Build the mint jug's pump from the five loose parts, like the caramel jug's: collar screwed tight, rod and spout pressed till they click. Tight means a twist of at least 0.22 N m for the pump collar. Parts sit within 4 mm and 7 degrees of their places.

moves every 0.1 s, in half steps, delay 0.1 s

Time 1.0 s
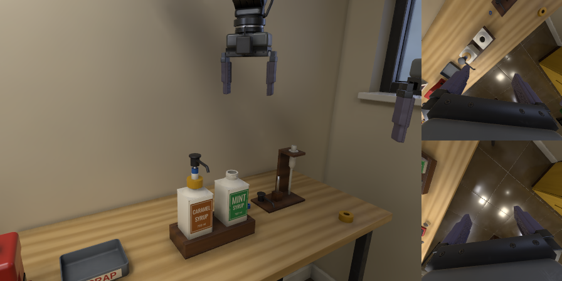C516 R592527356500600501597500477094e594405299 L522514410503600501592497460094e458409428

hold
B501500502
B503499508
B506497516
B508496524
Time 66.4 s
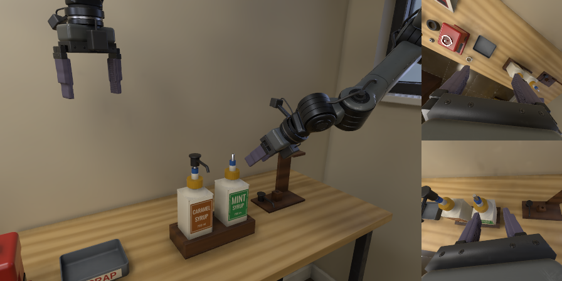C516 R533563425452570553574500568049e630481425 L439514391500600504563497578094e404409334

R539570568500518500500
R531568574500516500500
R527564578500516500500
R520558583500516500500
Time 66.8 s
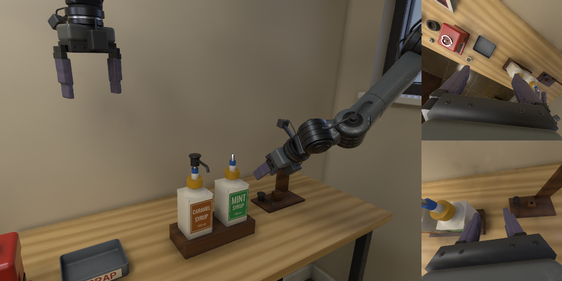C516 R542578440459570559582500557049e632485421 L439514391500600504563497578094e404409334

R516558583500516500500
R514556583500516500500
R514556583500516500500
R513550577500514500500
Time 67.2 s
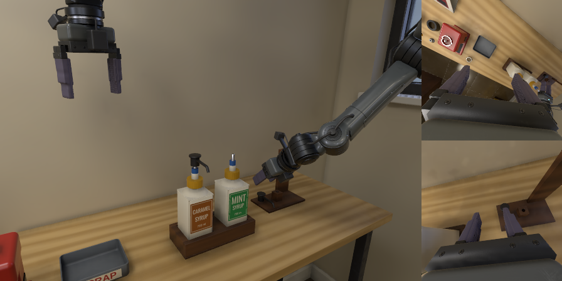C516 R545591459466569564589500546049e627489419 L439514391499600504563497578094e404409334

R512544565500512498500
R509534549500508498500
R504522534500506500500
R503510516
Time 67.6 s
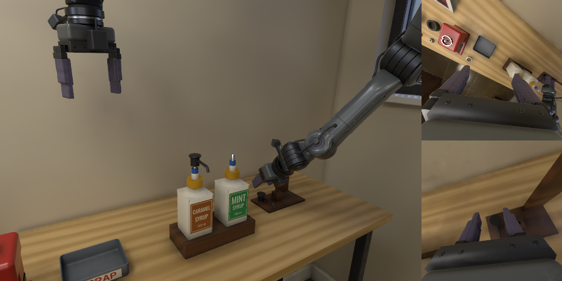C516 R547600472472569566592500539049e619493416 L439514391499600504563498578094e404409334

hold
hold
R500500500
R500504502
R498520502
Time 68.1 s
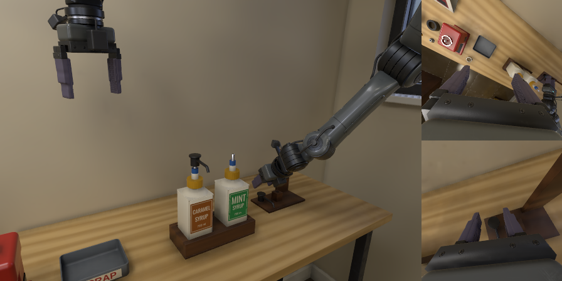C516 R548601474472569567592500538049e617494416 L439514391500600504563497578094e404409334

R496534500
R496538500
R500534500
R500520500
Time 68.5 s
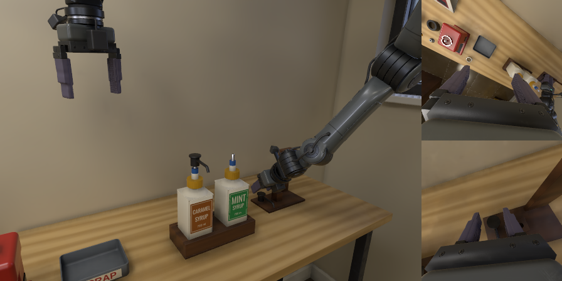C516 R547607474472569567592500538049e611498413 L439514391499600504563497578094e404409334

R500506500
hold
R502500500500500500460
R500500500500500500460
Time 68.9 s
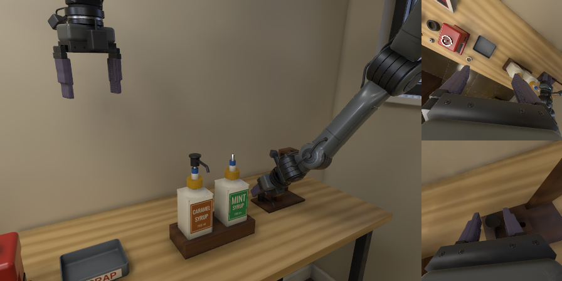C516 R547610474472569567592500538049e608499411 L439514391500600504563497578094e404409334

R500500500500500500460
hold
R500500500500500500460
R500500500500500500469
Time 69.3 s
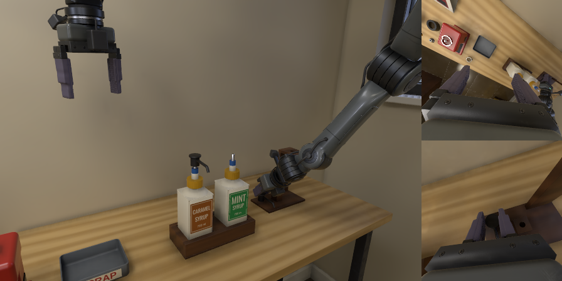C516 R547610474472569567592500538030e608499411 L439514391500600504563497578094e404409334

hold
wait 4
R500482500
R500464498
R496446494
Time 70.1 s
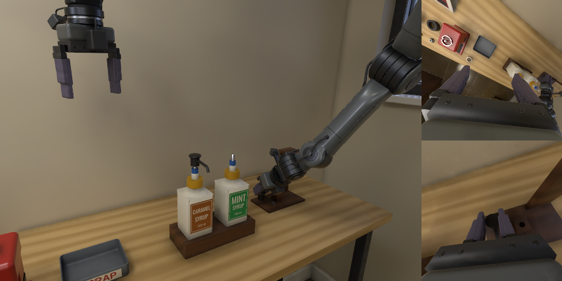C516 R547607474472569567592500538030e610498412 L439514391500600504563497578094e404409334

R487436485
R476428472
R469422460e534468524
R465420454
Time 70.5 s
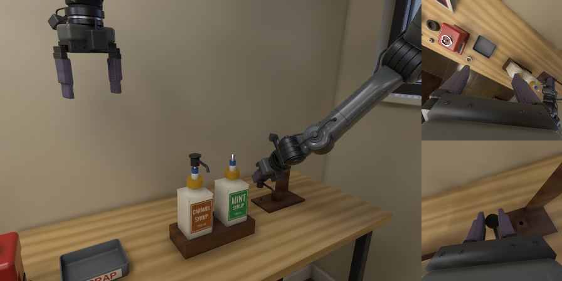C516 R544592469472569567592500538030e620492418 L439514391500600504563497578094e404409334

R465420454
R465422452
R465422452
R463420452
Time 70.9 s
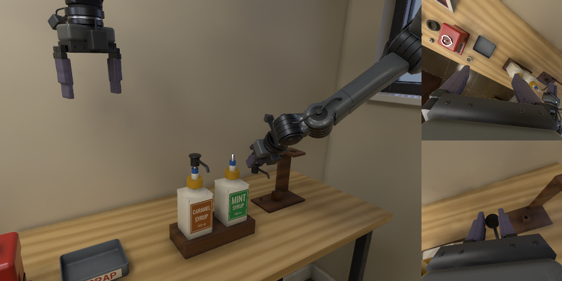C516 R536575458472569566592500539030e625486422 L439514391500600504563497578094e404409334

R463422452
R461424451
R460426449
R458430445
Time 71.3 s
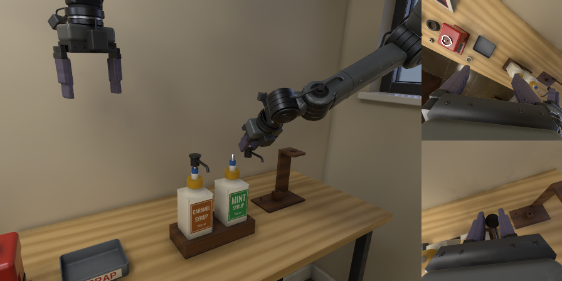C516 R528557447472569567592500538030e624483425 L439514391500600504563497578094e404409334

R456442443
R454466441
R458492447
R471512462
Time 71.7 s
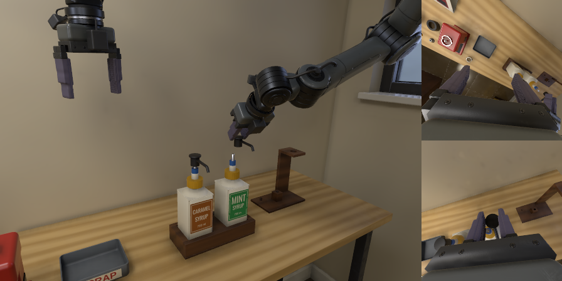C516 R518547434472569567592500539030e614481429 L439514391500600504563497578094e404409335

R485518481
R495514492
hold
hold
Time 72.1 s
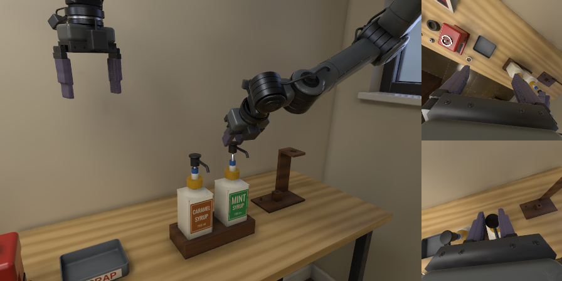C516 R515550430472569567592500538030e607482429 L439514391500600504563497578094e404409335

hold
R502502500
hold
R502504500
R500506500
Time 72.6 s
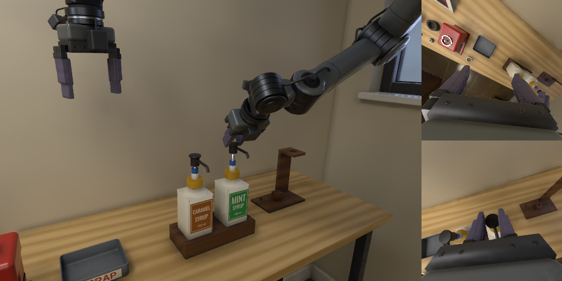C516 R516550430472569567592500538030e607482429 L439514391500600504563497578094e404409334

R500510498
R500510498
R500506500
hold
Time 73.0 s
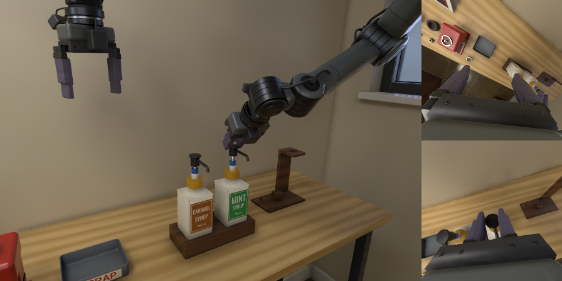C516 R516552430472569567592500538030e606482428 L439514391500600504563497578094e404409334

hold
hold
R500504500
R500510500
R500514500
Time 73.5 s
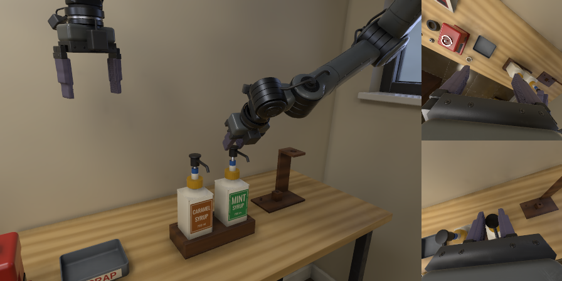C516 R516553430472569567592500538030e606482428 L439514391500600504563497578094e404409334

R500512500
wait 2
R502502500
R502498500
hold
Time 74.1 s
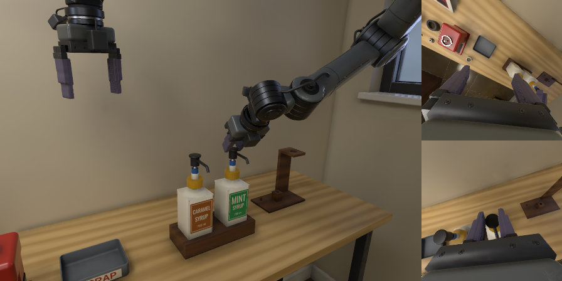C516 R515554430472569567592500538030e606483428 L439514391500600504563497578094e404409334

hold
R500498500500500498522
hold
hold
hold
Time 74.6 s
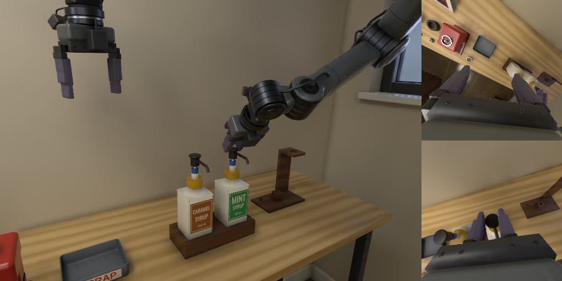C516 R515554430472569566592500538030e606483428 L439514391500600504563497578094e404409334

hold
hold
hold
hold
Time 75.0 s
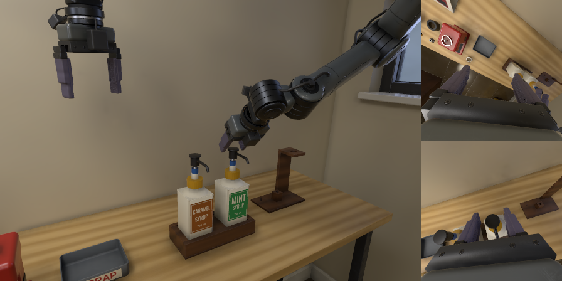C516 R516554430473569567592500538052e606483428 L439514391500600504563497578094e404409334

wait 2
R504486494
R509470487
R521460485
R535454482
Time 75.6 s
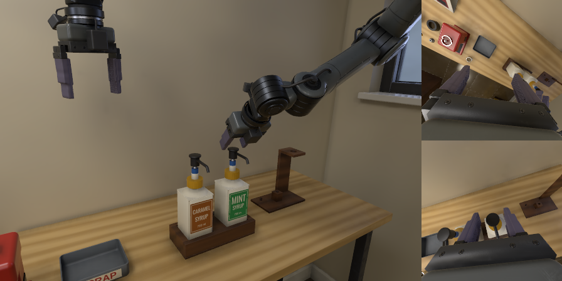C516 R516550429472569566592500538052e606481429 L439514391500600504563497578094e404409334

R553452482
R565456484
R565464488
R555472490
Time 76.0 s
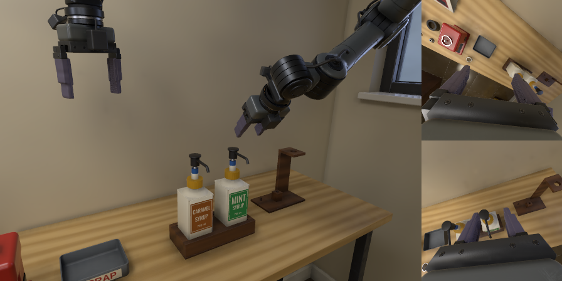C516 R527540425472569566592500539052e609469437 L439514391500600504563497578094e404409334

R542480491
R528486494e517478509
R514492497
hold
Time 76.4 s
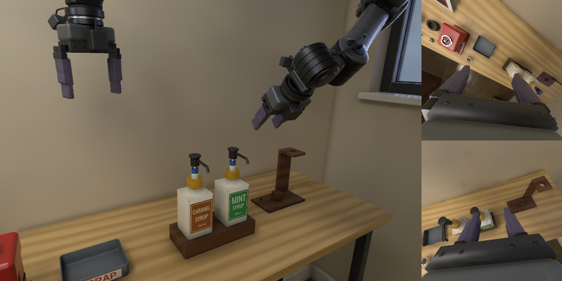C516 R537535423472569567592500539052e611459441 L439514391500600504563497578094e404409334

hold
hold
hold
hold
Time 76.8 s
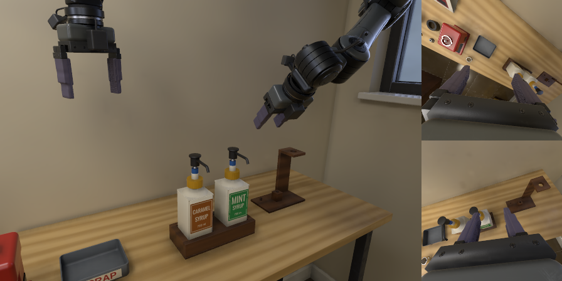C516 R537535423472569567592500538052e612459441 L439514391500600504563497578094e404409334

hold
hold
hold
hold
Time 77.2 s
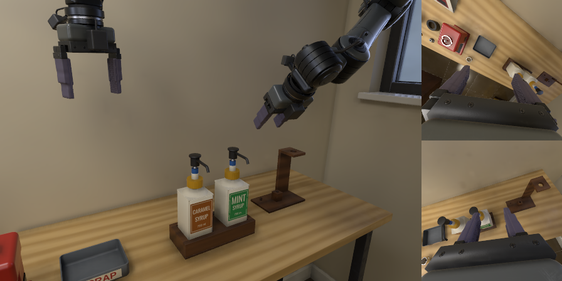C516 R537535423473569567592500538052e612459441 L439514391500600504563497578094e404409334

hold
hold
hold
hold
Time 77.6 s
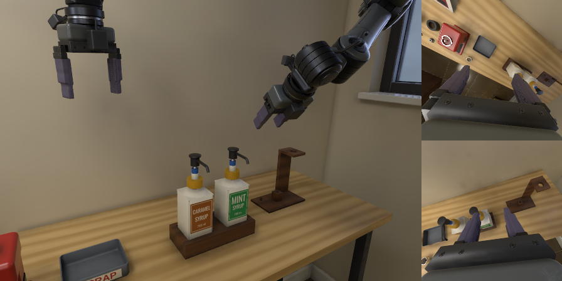C516 R537535423473569567592500538052e612459441 L439514391500600504563497578094e404409334

done
